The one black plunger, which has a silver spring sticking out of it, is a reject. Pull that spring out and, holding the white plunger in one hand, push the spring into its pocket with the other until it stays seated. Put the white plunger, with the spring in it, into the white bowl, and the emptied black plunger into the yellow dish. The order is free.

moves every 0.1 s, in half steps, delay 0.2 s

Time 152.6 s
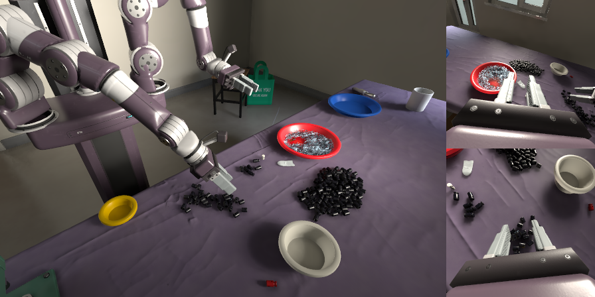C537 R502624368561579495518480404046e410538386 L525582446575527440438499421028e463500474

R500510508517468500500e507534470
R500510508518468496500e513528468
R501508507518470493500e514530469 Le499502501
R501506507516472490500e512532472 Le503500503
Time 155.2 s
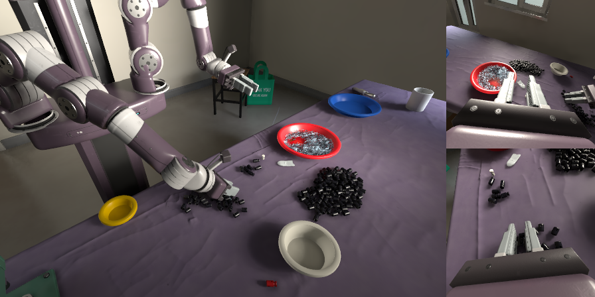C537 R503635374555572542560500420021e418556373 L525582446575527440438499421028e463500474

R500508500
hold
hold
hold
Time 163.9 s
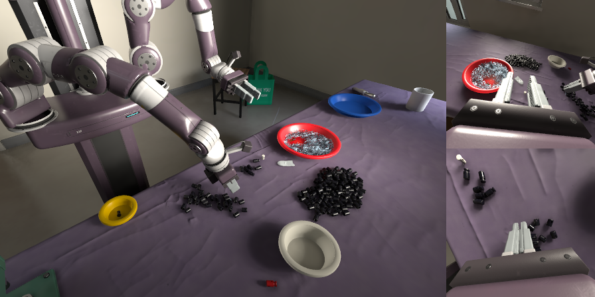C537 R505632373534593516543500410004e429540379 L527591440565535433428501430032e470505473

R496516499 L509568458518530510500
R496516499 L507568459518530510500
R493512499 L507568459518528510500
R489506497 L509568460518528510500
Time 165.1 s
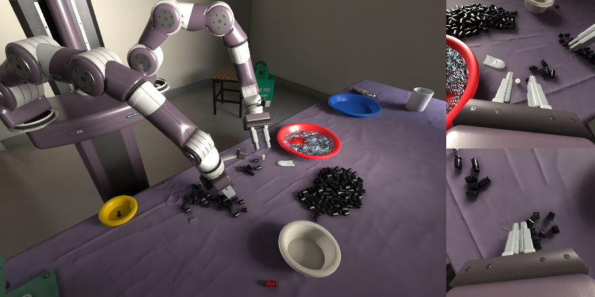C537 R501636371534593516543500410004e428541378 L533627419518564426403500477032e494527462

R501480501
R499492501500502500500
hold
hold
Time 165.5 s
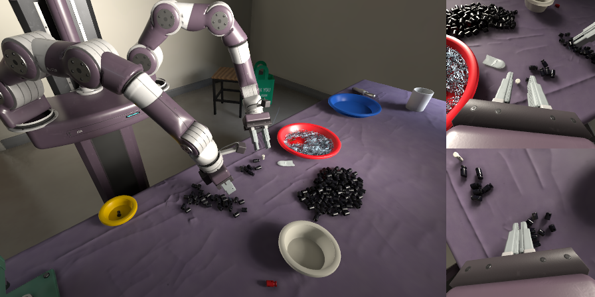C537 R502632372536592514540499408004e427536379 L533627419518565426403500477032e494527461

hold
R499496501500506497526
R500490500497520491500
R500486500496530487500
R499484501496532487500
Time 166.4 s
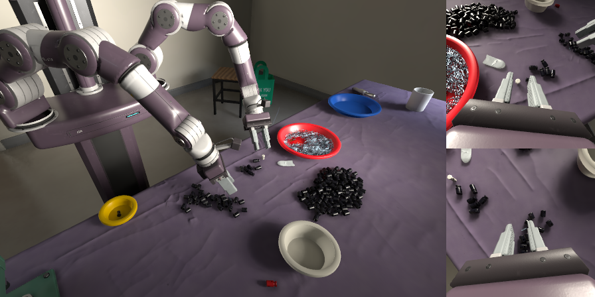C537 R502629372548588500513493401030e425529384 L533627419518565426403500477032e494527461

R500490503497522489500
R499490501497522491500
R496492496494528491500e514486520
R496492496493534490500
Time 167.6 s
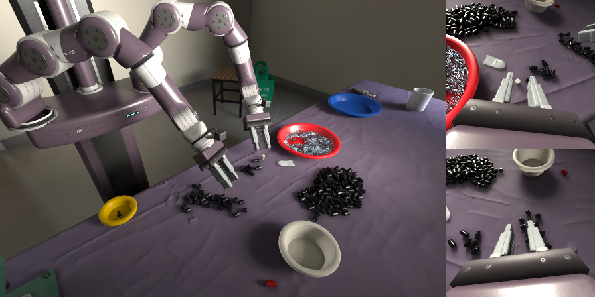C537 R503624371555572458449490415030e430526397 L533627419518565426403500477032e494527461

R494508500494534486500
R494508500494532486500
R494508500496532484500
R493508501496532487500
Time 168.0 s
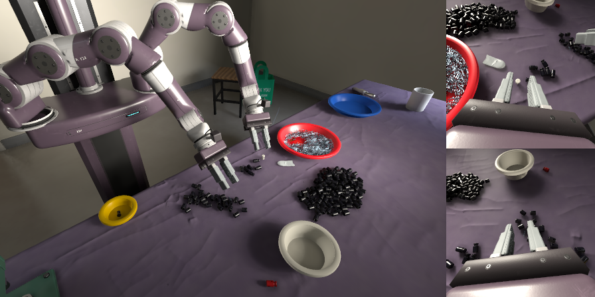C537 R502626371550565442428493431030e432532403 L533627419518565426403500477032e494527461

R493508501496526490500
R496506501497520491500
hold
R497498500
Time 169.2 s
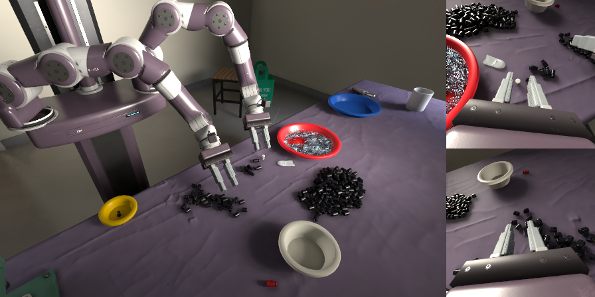C537 R501629371539558428412500452030e434542408 L533627419518565426403500477032e494527461

hold
L497498500
R497498500499500499479
R497500500
R500504500500500500500
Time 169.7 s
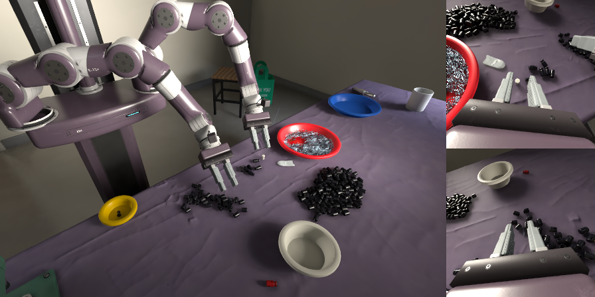C537 R501629371539558428412500452030e434542408 L533627419518565426403500477032e494527461

R501508499
R501508496
R500508497
R501508499
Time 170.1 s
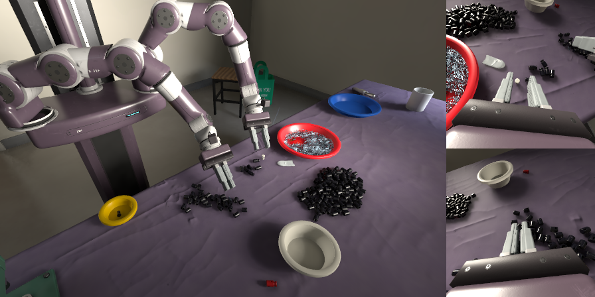C537 R501631370539557428412500452008e434544408 L533627419518565426403500477032e494527461

R501506499
R500506497
R499508496
R499508496
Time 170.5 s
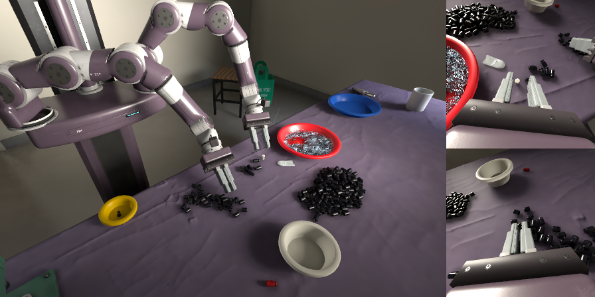C537 R502632370539557428412500452008e435545408 L533627419518565426403500477032e494527461

R499508499
R497508500
R494506497
R493502496
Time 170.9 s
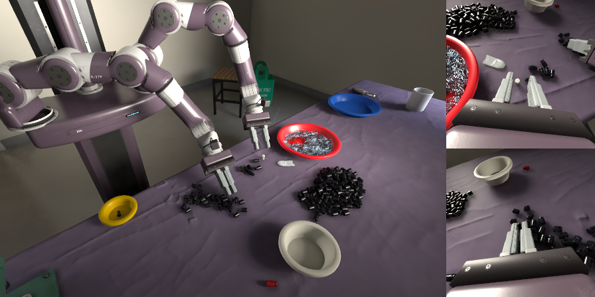C537 R502635369539557428412500452008e435548407 L533627419518565426403500477032e494527461

R492502497
hold
R497498500
R497498500
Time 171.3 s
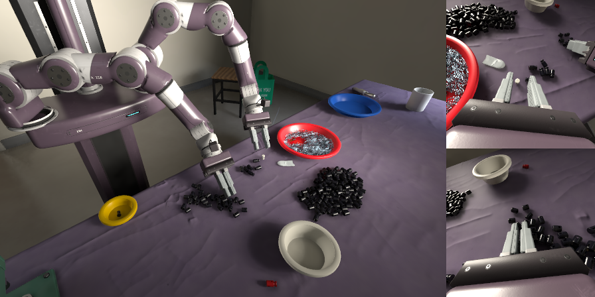C537 R502635369540557428412500452008e435548407 L533627419518565426403500477032e494527462

hold
hold
hold
hold
hold
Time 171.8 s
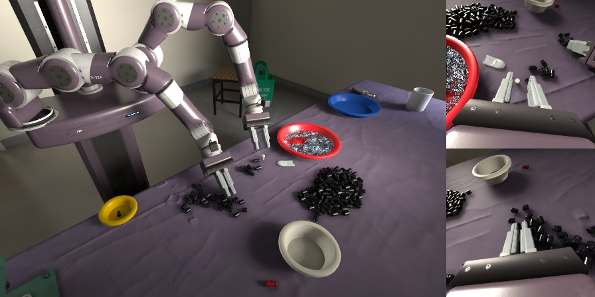C537 R502635369539557428412500452008e435548407 L533627419518565426403500477032e494527461

hold
R500498500
R501498499
R503500497
R499502496
R493500496
R497498500
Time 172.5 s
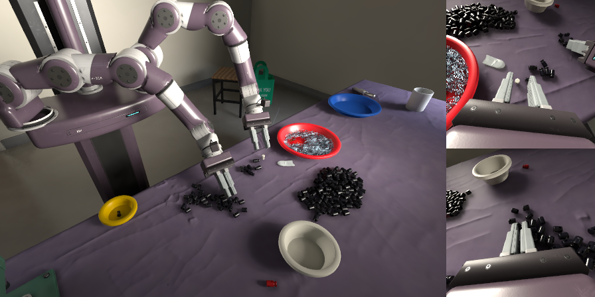C537 R502636368539557428412500452008e435549407 L533627419518565426403500477032e494527461

hold
hold
hold
hold
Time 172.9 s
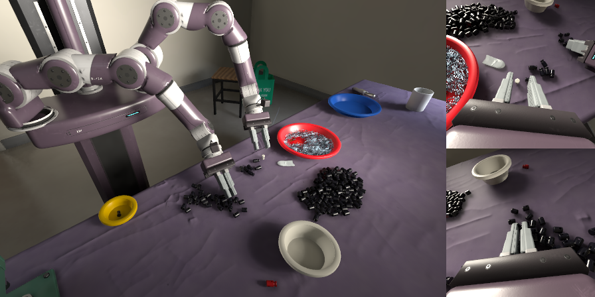C537 R502636368539557428412500452008e435549407 L533627419518565426403500477032e494527462

hold
R499500501
R501500501
R503500503
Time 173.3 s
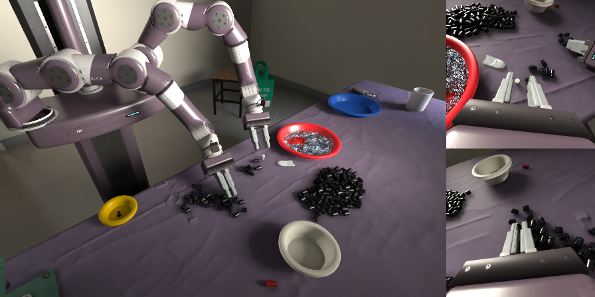C537 R502636368539557428412500452008e435549407 L533627419518565426403500477032e494527462

R504500504
R504498504
R504498504
R506498503
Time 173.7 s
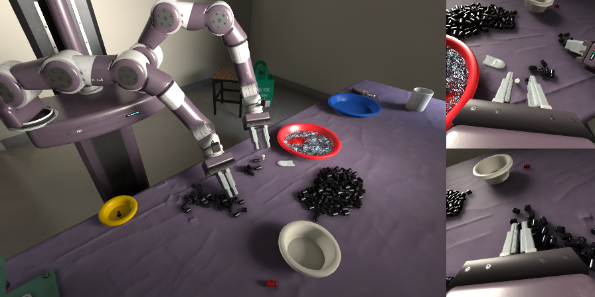C537 R504636369539557428412500452008e435550407 L533627419518565426403500477032e494527462

R506498503
R503496503
hold
R496494501
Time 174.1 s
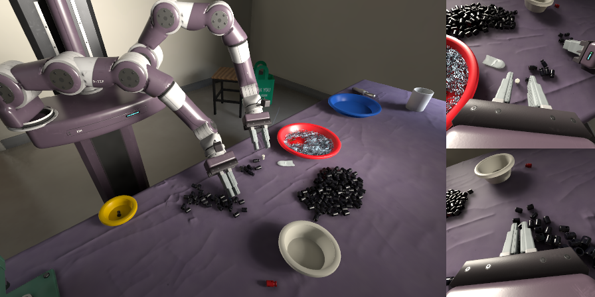C537 R505636369539557428412500452008e435551407 L533627419518565426403500477032e494527461

R494492500
R491492503
R487496504500500500506
R484498504
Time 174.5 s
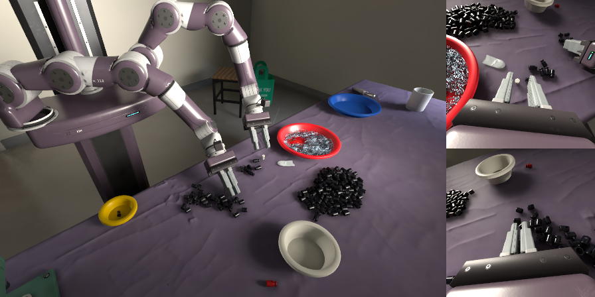C537 R505635370539557428412500452008e435550408 L533627419518565426403500477032e494527461

R484498504
R489496503
R493498501
R496498501
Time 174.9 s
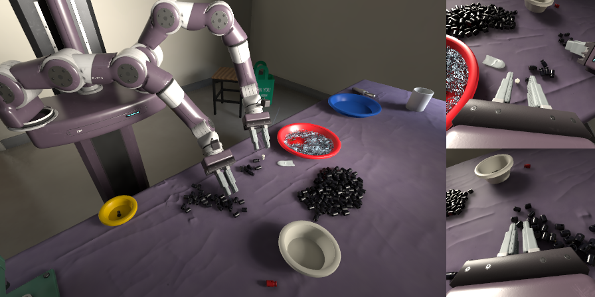C537 R503635370539557428412500452014e435548408 L533627419518565426403500477032e494527462

hold
hold
hold
R499498499500500500495
R503496497
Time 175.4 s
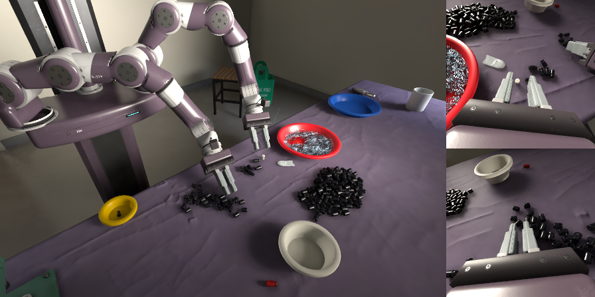C537 R502635371539557428412500452014e435548408 L533627419518565426403500477032e494527462

R504496493
R503498492
R501500490
R501500490
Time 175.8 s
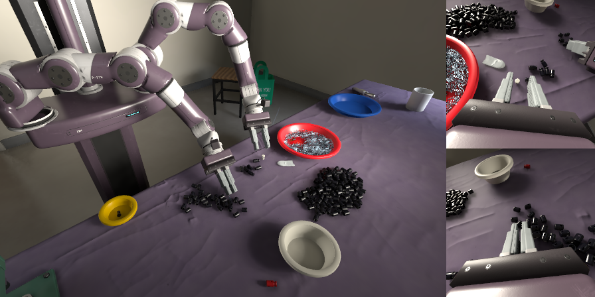C537 R503635370539558428412499452009e435548408 L533627419518565426403500477032e494527461

R500502492
R499502496
R496502499
R493500499
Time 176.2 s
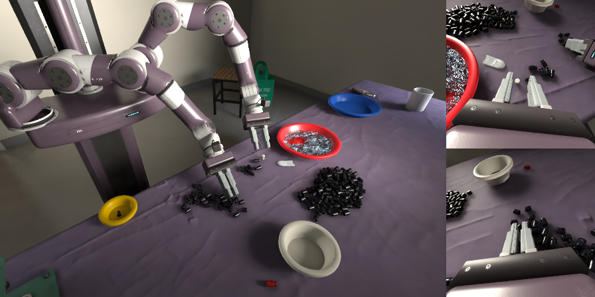C537 R504635368539558428412500452009e435549407 L533627419518565426403500477032e494527461

R490498496
R490496496
hold
R500498503
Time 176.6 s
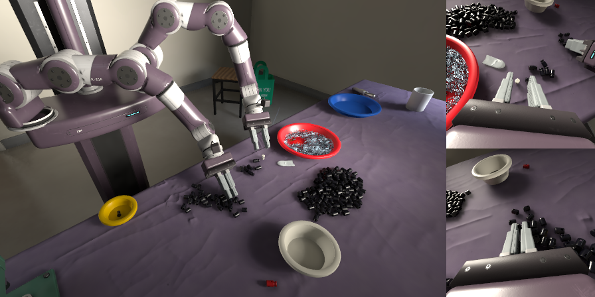C537 R503636368539558428412500452008e435549406 L533627419518565426403500477032e494527462

R503498506
R506498509
R503496509
R497498508
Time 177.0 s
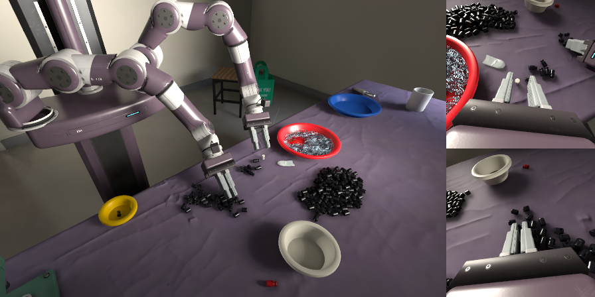C537 R503636368539558428412500452009e435549407 L533627419518565426403500477032e494527462

R496498507
R494498508
R494498508
R494498508
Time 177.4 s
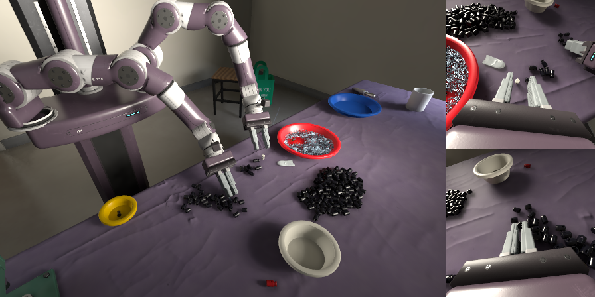C537 R503636369539557428412500452009e435550408 L533627419518565426403500477032e494527461

R496500507
R496504504
R494504500
R492502497
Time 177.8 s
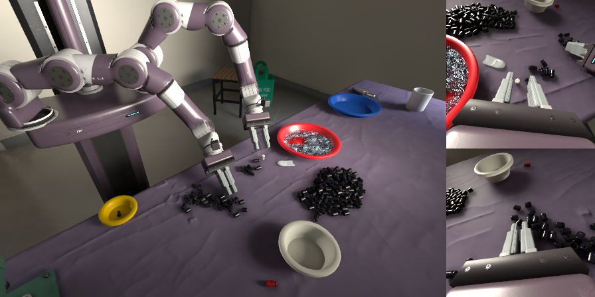C537 R503636371539557428412500452009e435550409 L533627419518565426403500477032e494527461

R490498496
R489498497
R489498497
R490498496
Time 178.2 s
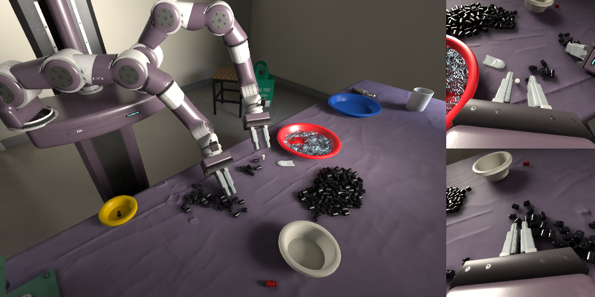C537 R502637371539557428412500452009e435549408 L533627419518565426403500477032e494527462

R493498496
R499498499
R503498500
R503498497
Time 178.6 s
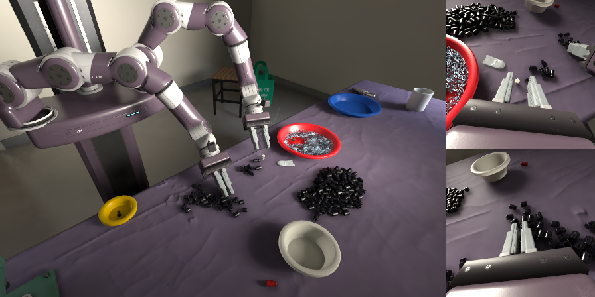C537 R500637370539557428412500452009e435548408 L533627419518565426403500477032e494527462

R501498493
R500500492
R500502494
R497498500
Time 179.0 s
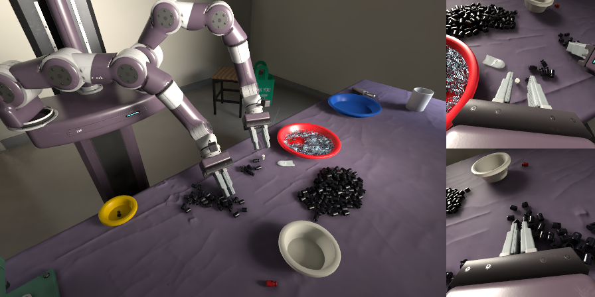C537 R501636369539557428412500452008e435549407 L533627419518565426403500477032e494527461

R499498499
R499498499
hold
hold
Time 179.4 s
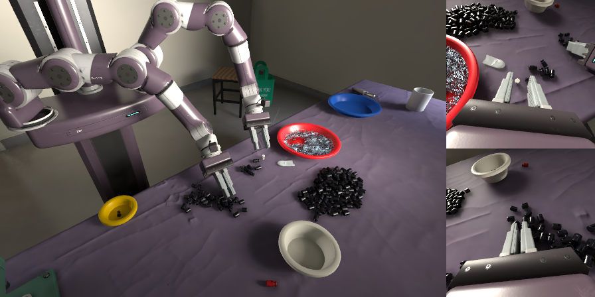C537 R502636369539557428412500452008e435549407 L533627419518565426403500477032e494527461

hold
R499498499500500500503
R499498499500500500503
R497500500
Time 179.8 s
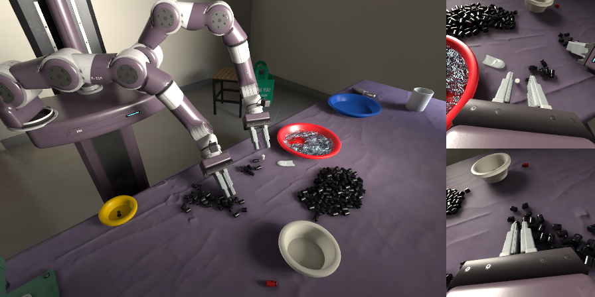C537 R501636369539557428412500452008e435549407 L533627419518565426403500477032e494527461

R497500500501500499496
R497500497
R499502496
R500502497
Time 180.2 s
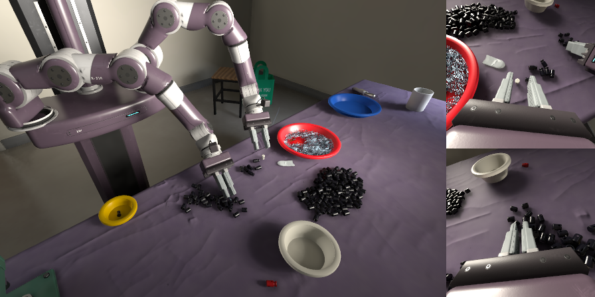C537 R502636369539558428412500452011e435549407 L533627419518565426403500477032e494527461

R499502501
R497498500
R497498500500500500500
hold
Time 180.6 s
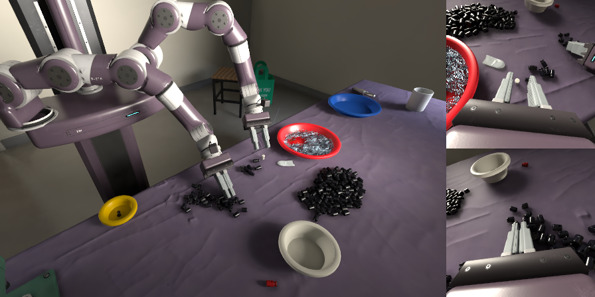C537 R502637369539557428412500452005e435549407 L533627419518565426403500477032e494527461

hold
hold
hold
L501506496500500500491
R500498500 L506514489
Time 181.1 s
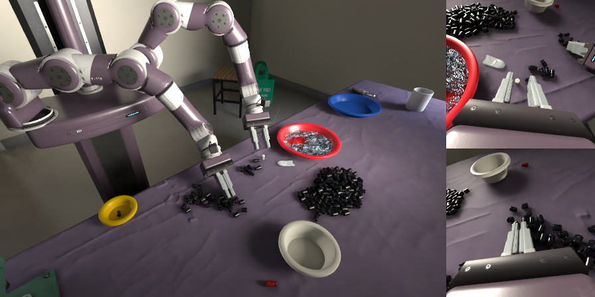C537 R502637369539557428412500452005e435549407 L533627419518565426403500477032e494527462

L506524486
L506528486
L501526490
L500518494
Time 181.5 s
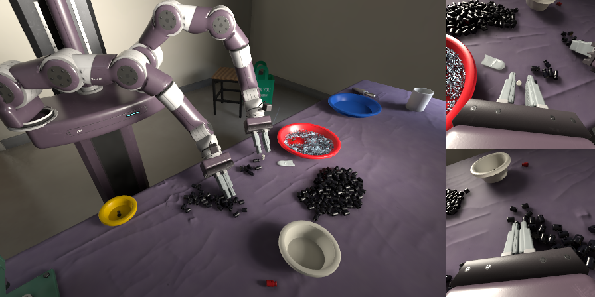C537 R502637369539558428412500452005e435549407 L534631417517565426403500477023e496530460

L497510497
hold
L497500500
hold
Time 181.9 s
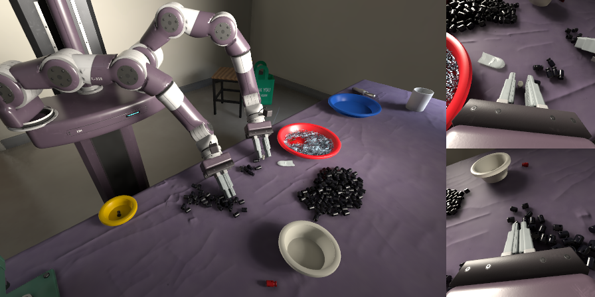C537 R502637369539558428412500452005e435549407 L535635416518565426403500477023e497534459

hold
R497498500500500500495
hold
hold
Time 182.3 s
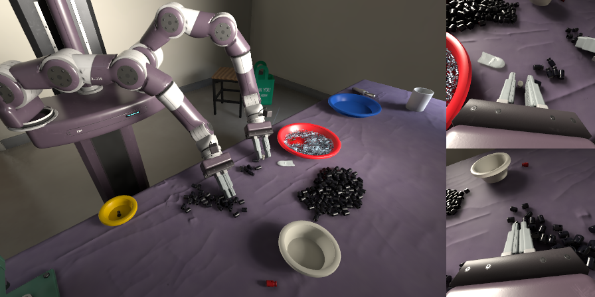C537 R502637369539558428412500452003e435549407 L535635416518565426403500477023e497534459

hold
L497498500500500500477
hold
hold
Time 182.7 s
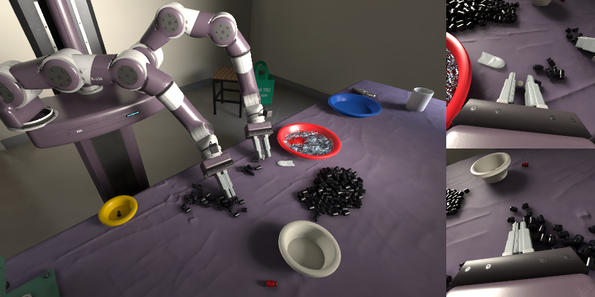C537 R502637369539558428412500452003e435549407 L535635416518565426403500477011e497534459

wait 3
R500490500 L497486500
R500480500 L497470500
R499466501497498500500 L492456497499498504500
R496458504494496500500 L484448496497494511500
